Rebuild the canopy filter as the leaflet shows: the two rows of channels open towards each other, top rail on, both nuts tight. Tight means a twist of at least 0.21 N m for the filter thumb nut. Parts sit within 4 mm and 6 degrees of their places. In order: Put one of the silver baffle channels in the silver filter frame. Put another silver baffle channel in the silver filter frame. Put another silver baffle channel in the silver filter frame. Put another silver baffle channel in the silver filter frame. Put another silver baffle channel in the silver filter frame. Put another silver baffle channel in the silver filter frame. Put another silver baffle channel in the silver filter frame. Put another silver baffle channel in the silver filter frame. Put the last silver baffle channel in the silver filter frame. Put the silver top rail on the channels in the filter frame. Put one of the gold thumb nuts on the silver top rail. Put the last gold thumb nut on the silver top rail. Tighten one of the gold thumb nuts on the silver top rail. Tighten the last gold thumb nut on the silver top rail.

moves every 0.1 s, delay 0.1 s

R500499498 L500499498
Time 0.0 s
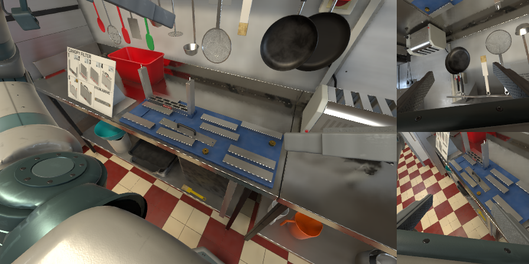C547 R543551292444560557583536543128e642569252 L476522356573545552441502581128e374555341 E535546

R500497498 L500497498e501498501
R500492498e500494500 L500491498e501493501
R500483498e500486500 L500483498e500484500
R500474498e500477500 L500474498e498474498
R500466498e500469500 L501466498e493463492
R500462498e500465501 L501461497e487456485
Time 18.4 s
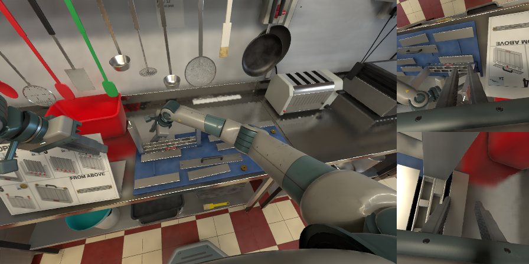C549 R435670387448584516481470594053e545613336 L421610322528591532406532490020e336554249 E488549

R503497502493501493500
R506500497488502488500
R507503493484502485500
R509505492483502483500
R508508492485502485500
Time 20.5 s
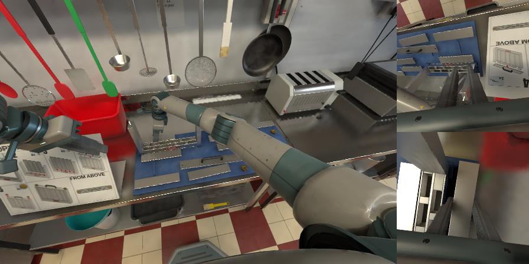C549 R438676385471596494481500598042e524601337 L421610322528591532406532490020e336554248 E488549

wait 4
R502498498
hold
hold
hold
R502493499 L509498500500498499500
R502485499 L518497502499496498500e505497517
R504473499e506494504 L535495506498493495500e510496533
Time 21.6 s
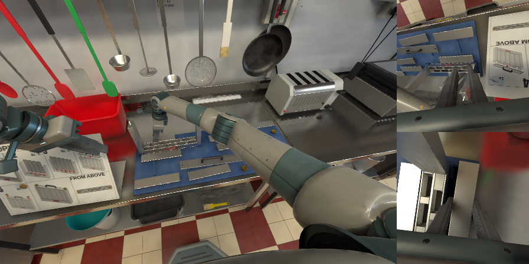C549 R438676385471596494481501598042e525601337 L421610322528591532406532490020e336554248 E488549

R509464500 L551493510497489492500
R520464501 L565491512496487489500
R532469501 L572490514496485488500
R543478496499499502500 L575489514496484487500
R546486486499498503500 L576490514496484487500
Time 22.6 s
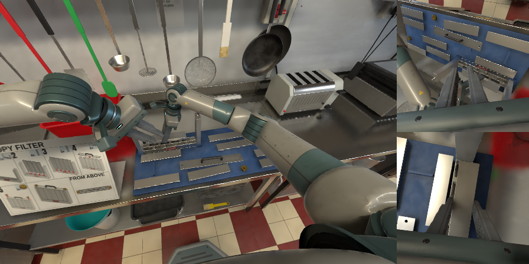C549 R455660373465593491477501597042e554606340 L468605332540585535428553455020e359554292 E488549

R522476439494494510500 L536494506498492494500
R535469451494493511500 L520496502
R545464461493493511500e557507486 L510498501500498498500
R552459469493493512500
R555458473493492512500 L502499499
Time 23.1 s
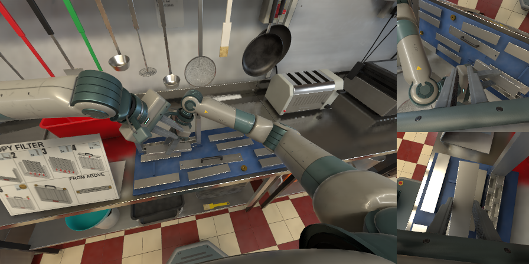C549 R464650351454587482470503595042e573612335 L482602335543582537438557446020e370555303 E488549

R552459477493492513500
R547463481492491514500
R535471487491490517500
R524479494490489519500
R516484499490489520500
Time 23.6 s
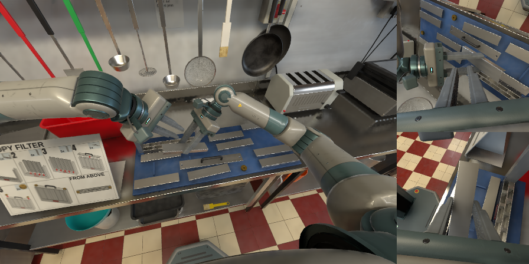C549 R484635343442575469459506591042e595611328 L482602335543582538439557446020e369555303 E488549

R512487502490489521500
R511487503490489521500
R511487503490489521500
R511487503490489520500
R511488503491490519500
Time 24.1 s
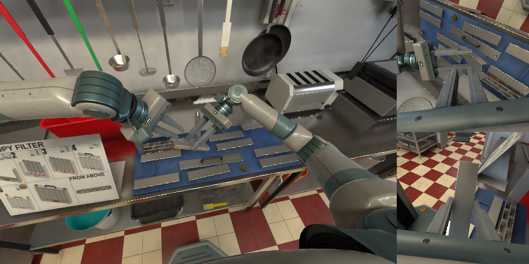C549 R489630343430551450444504583042e599616323 L482602335543582538439557445020e369555303 E488549

R509490502492492515500
R506493501494494511500
hold
R501497499499498503500
hold
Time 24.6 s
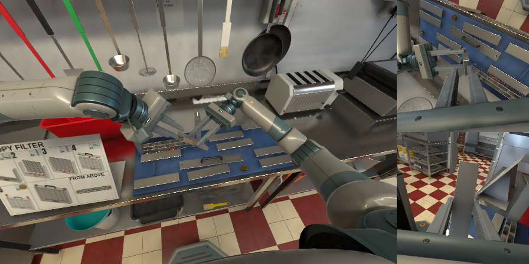C549 R493627344428532438435501576042e595620321 L482602335543582538439557445020e369555303 E488549

hold
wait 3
L499499499
R499500499 L498499499
hold
hold
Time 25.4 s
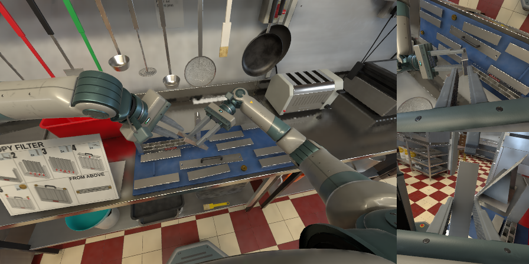C549 R493627344428531437434500575042e595620322 L482602335543582538439557446020e369555303 E488549

L499500498
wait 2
L501501499
L502503501
L504508503500501500500
L506512505
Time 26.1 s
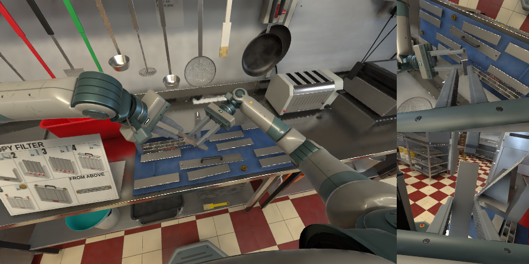C549 R492627344428531437434500575042e594620322 L482603335543582538439557446020e369556303 E488549

L509517506
L510520507
L511520507
L510518507
L507512505
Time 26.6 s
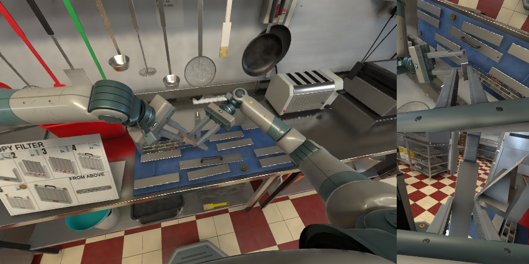C549 R492627344428531437434500575042e594620322 L485610338543582537438557446020e372561305 E488549

hold
hold
L500500499500500500480
hold
hold
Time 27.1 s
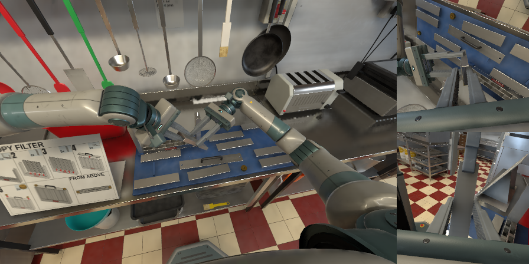C549 R492627344428531437434500575042e594620322 L487613340543582537438557446002e374563306 E488549

hold
R499499498500500500523 L499499499500500500500
hold
R500499498
hold
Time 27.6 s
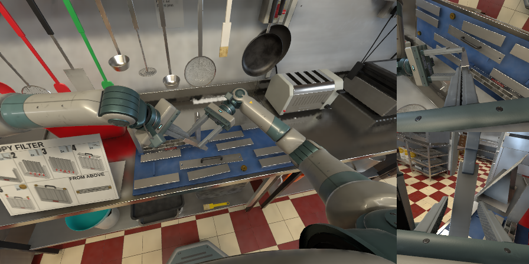C549 R492627344428530437434500575065e594620322 L487613340544582537438557446001e373564306 E488549

R500499499
hold
R500499500 L500499498
R504497503
R510495507
R519493514501501499500 L500499499499498500500
R527493518502503497500 L500500500498495500500
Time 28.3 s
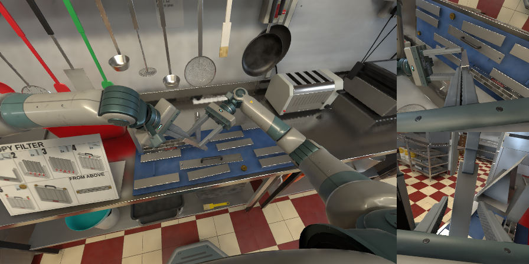C549 R493626345428530437434500575065e595620322 L487613340544582537438557446001e374563306 E488549

R531498515505506492500 L500501503496489500500
R533506509508510487500 L499503505494484500500
R532512503510512484500 L499504506492479500500
R531515500511514482500 L498504507491477500500
R531517499511515482500 L497504509491476500500
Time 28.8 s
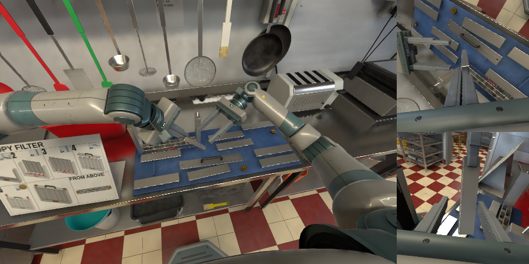C549 R505627351427543446441502581065e605614320 L486614341538584538447553434001e377564308 E488549

R530517499511515481500 L496505511491475500500
R531517499511515481500 L495505512491475500500
R531516499511515481500 L495505513491475500500
R532516499512515482500 L494506514491476501500
R532516499512514482500 L494506515491476501500
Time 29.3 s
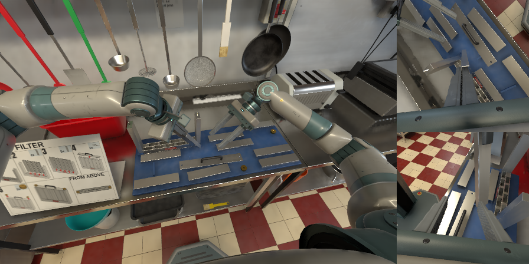C549 R517634351433567469459502591065e621607313 L485616346525590537473543414001e384564313 E488549

R532516498512514481500 L493506516491475500500
R532515499511514481500 L492506517491475500500
R530513499510514483500 L491506517491476500500
R526511499509512485500 L491506516491478500500
R519507498506509490500 L492505514493482500500
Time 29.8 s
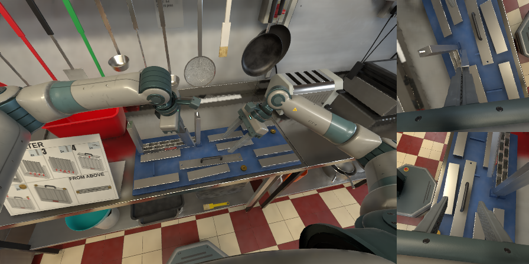C549 R529641351448585493478495597065e632600307 L482619353513594531503531405001e391564317 E488549

R511504498504505493500 L494504510495486500500
hold
hold
hold
hold
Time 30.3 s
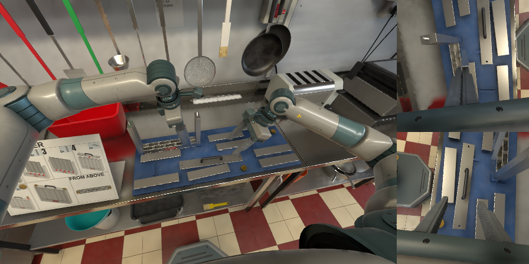C549 R535643351457590502485491598065e634597305 L480621357507596526520524405001e394565318 E488549

hold
hold
L498499503
L497500507
L496501516e502498501
L495502524e504498502
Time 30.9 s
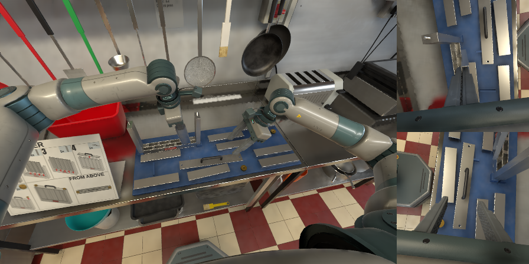C549 R535643351457590502485491598065e634597305 L480621359507596526520524405001e394565318 E488549

L494503530e504498502
L493504532
L494506527
L495507519
L497508509
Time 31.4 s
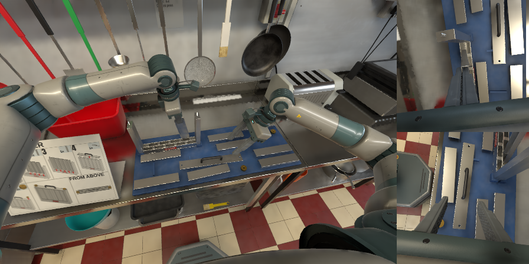C549 R535643351457590502485491598065e634597305 L478624370507596525520524405001e395565319 E488549

L498508502
L497506497
L495503494500500501500
L495501493499500501500
L496500496497500501500
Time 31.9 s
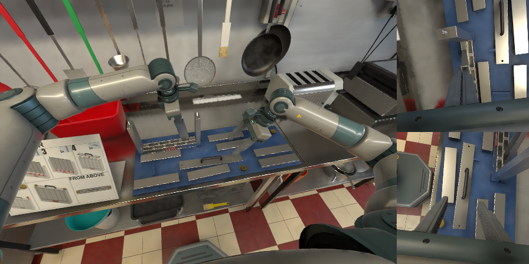C549 R535643351457590502485491598065e634597305 L477627371507596526520524405001e395567319 E488549

L498500503494500502500
L501500511489499503500
L503502517486499505500
L505503520485499505500
L505504520486500505500
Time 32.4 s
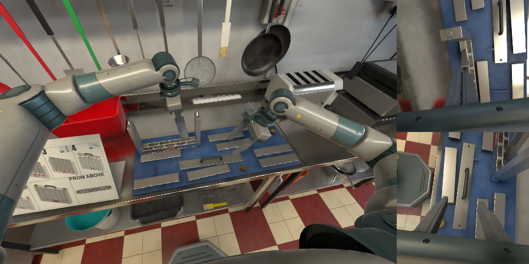C549 R535643351457590502485491598065e634598305 L478627375505599516520515403001e399566321 E488549

L505503518487500504500
L504502514490500504500
L503501509493500503500
L501500505496500502500
hold
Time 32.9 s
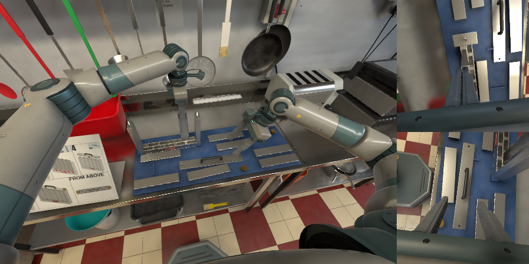C549 R534643351457590502485491598065e634598305 L480628381500600501520501402001e414564325 E488549

R499499499
hold
L499499498
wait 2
L499501498
L499503499
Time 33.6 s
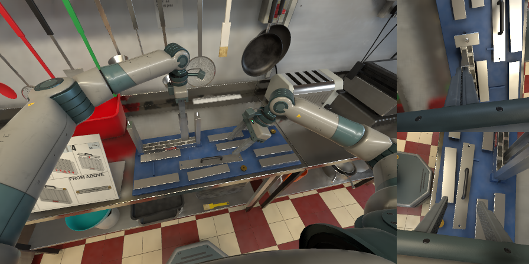C549 R534643351457590502485491598065e634598305 L480629382500600500520500402001e416564326 E488549

L499508499
L499511499
L499511498
L499508498
hold
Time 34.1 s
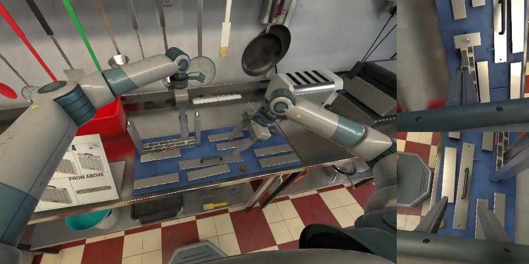C549 R534643351457590502485491598065e634598305 L480632382500600500520500402001e416566325 E488549

hold
hold
hold
hold
L498503499500500500514
L498502499500500500508
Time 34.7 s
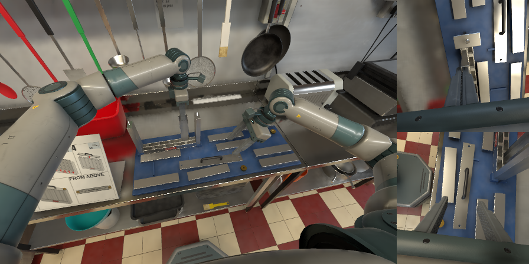C549 R534643351457590502485491598065e634598305 L480632382500600500520500402001e416566326 E488549

hold
hold
L500496498
L499487497
L498477496500501499512
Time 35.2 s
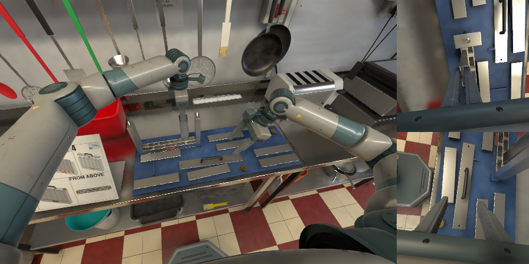C549 R534643351457590502485491598065e634598305 L480633382499600500520500402008e416567325 E488549

L494468493502504499500
R498499499 L489465488504507498500e477481496
R492500498 L482469479507512497500
R483500497500500499486 L476475472510516497500
R465502497499500498500 L471480466512520496500
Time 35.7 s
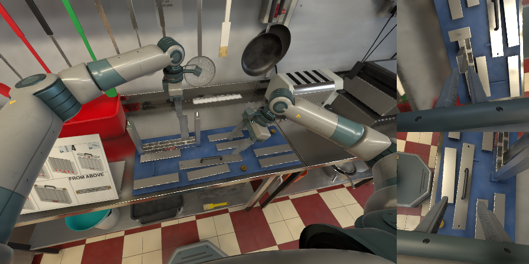C549 R533643351457590501485491598064e633598305 L476622378502600505511505401020e409561324 E488549

R449503497499500497500 L469483464512522496500
R435505496499499496500 L468484463512522495500
R428506496499499495500 L468485462512523495500
R425506496499499495500 L469485461513523495500
R424505495499500495500 L469485461513523495500
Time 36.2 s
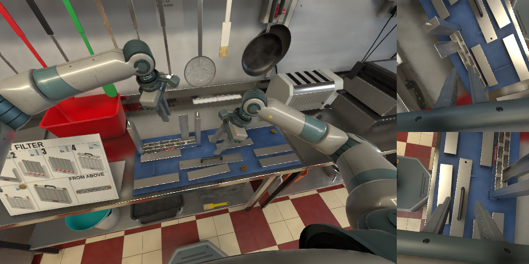C549 R513645350461592499484494598051e617606317 L465615365511597521483522404020e385560314 E488549

R424505495499500495500 L469484461513523495500
R424505495499499495500 L469483461513522495500
R424506496499499495500 L470484460512523496500
R426507498499499495500 L470484460512523496500
R432511503499500496500 L470484461513523496500
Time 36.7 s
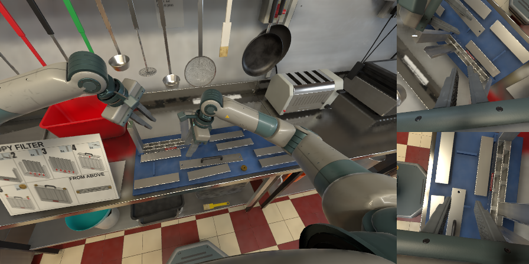C549 R483648349467594497482497598051e587612331 L453609350525591533458541419020e362562296 E488549

R440515509499500496500 L471484461513522495500
R450521517 L474485464512520495500
R460524522500499498500e454502502 L479486468510518496500
R474523523500500499500 L486490477507513497500
R485519520 L493494486
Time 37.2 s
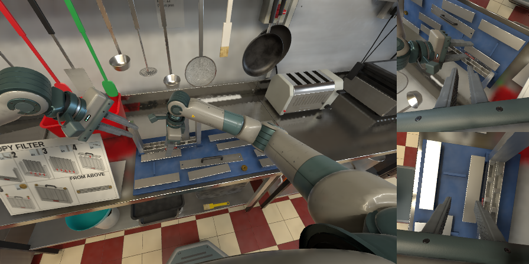C549 R462655354473596495481500598051e562612336 L443603337540583538441555441020e345563272 E488549

R494512514 L498497494502504499500
L500498497
hold
hold
R501499499
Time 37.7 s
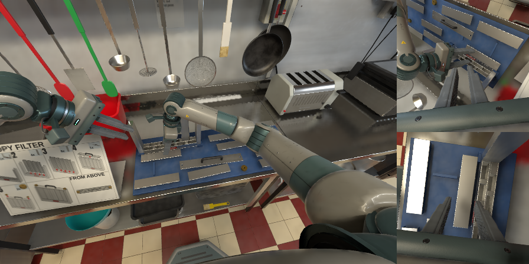C549 R459660358473596495482500598051e556613336 L441603334543582538439558446020e342563265 E488549

hold
hold
hold
R502499500 L503499500
R503499500 L504499500
hold
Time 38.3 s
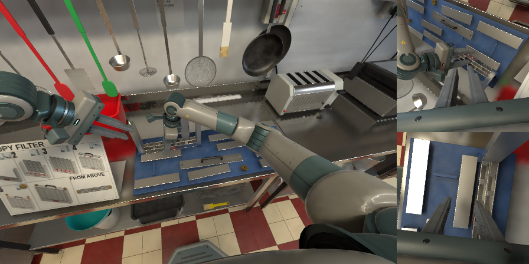C549 R459660359473596495482500598051e556613336 L441603334544582538439558446020e342563265 E488549

hold
hold
hold
R499500498498500499504
R497502497497500499500
R492505496493499499497
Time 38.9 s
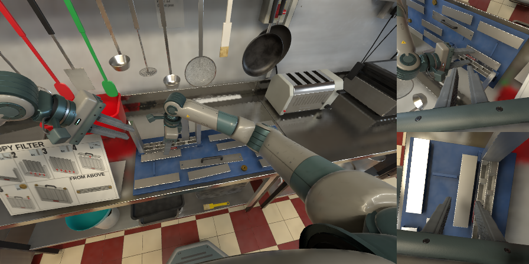C549 R459660359473596495482500598055e557613336 L442603335543582538439558446020e342563265 E488549

R488509494490499498500
R484511493487500498500
R484513492487500497500
R486515494489500498500
R491517496493500499500
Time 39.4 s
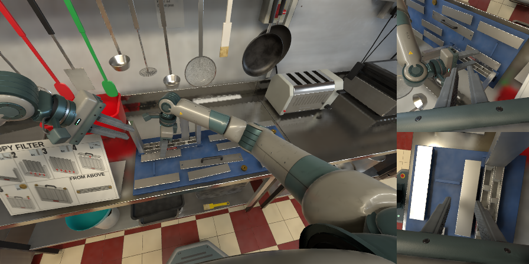C549 R454663357475595482482514597052e548612336 L442603335543582538439558446020e342563265 E488549

R495519498496500500500
R499519498
R500515498
R501510497
R501505495
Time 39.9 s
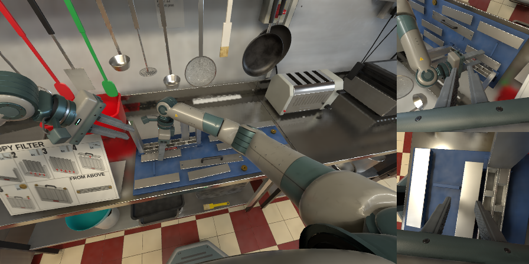C549 R452671356477594475482521596052e543614334 L442603335543582538439558446020e342563265 E488549

R502502493
R503501491
R503499490
R504498494502500500500
R505498498506500501500
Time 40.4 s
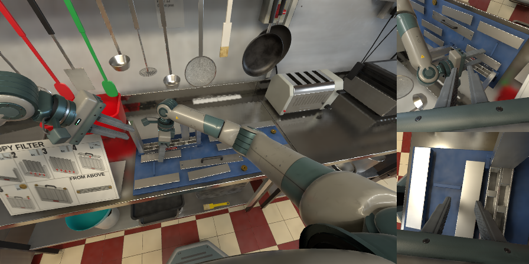C549 R452671355476594476482520596052e545615334 L442603335544582538439558446020e342563265 E488549

R506499504511500502500
R507500507513500503500
R506504509513500503500
R505507508512500502500
R504511505
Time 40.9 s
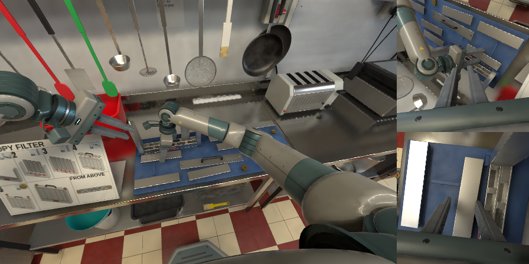C549 R453672356474596488481507598052e550616333 L442603335544582538439558446020e342563265 E488549

R502513502
R502510500502500501500
R501506500e499506496
hold
hold
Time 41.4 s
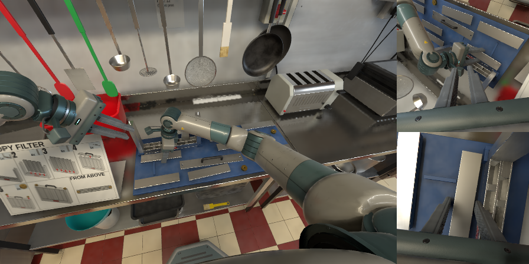C549 R454676357473596495481500598052e553618332 L442603335544582538439558446020e342563265 E488549

R501499499500500500500
R501499499500500500460
R501499499500500500460
R501499499500500500460
R501499499500500500490
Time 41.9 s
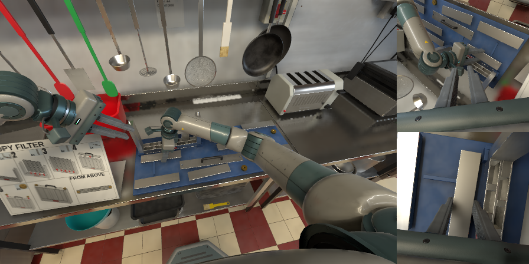C549 R454676357473596495481500598042e552619332 L442602335544582538439558446020e342563265 E488549

R501499499500500500490
R501499499500500500490
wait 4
R501499498
hold
hold
R501492498
R501484498
R501468496499499501500
R503455491499498503500
R507446482497496506500 L504499498
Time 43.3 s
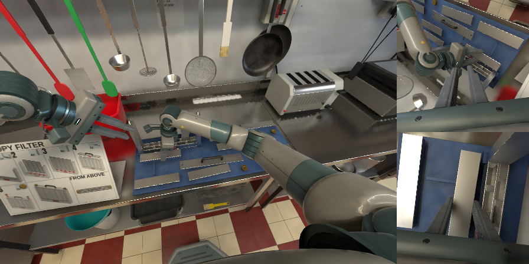C549 R454671357473596495481500598042e553618332 L442602335544582538439558446020e342563265 E488549

R511445470495494510500 L509499499e504497508
R519447459493492514500 L524499499
R527452451491490517500e547511489 L540499500
R537460448491490518500 L558499500
R545469447490489518500 L570499500
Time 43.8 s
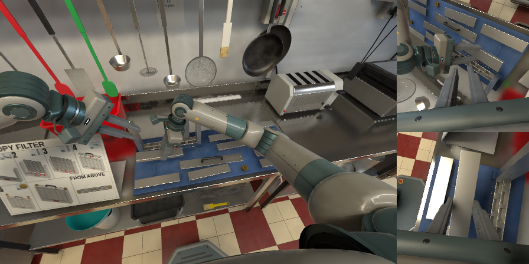C549 R460651344459590485472503596042e564616334 L449603335544582538439558446020e345563270 E488549

R552478447490490518500 L576499500
R556485449490490518500 L576499499
R556489454491490518500 L566499498
R553490463491489518500 L553498498
R545489481490489519500 L533498498
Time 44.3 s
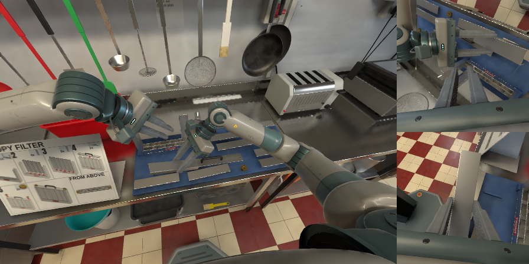C549 R479643325442575469459506591042e590623321 L476603335543582538438557446020e363564296 E488549

R536486501490489520500 L517499499
R526483525489488521500
R518479543490488521500
R513477554490488521500
R511476557491489520500
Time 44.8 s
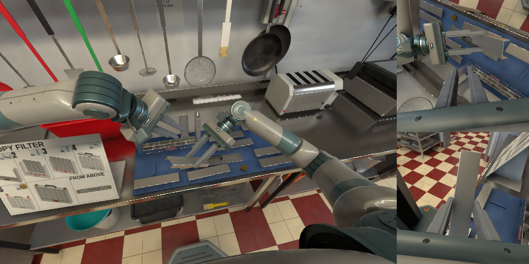C549 R492637330431552449443505582042e604623313 L482603335543582538439557446020e370564304 E488549

R509480548492492517500
R507484535494494513500
R503490519
hold
R500498501500499501500
